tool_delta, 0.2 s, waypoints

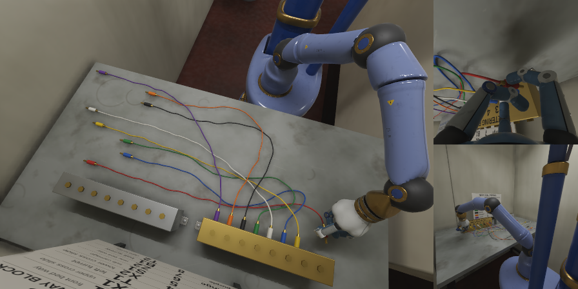R 322 623 -29, -27 92 -30, 2 -31 -95, 19, tips 0 27 99, 11 3 130, -14 4 130. Base. Camera 676, 2 94 35, 100 -2 0

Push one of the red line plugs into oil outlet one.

R488501507506491516485t500500500i491499493m508499496 B500500500
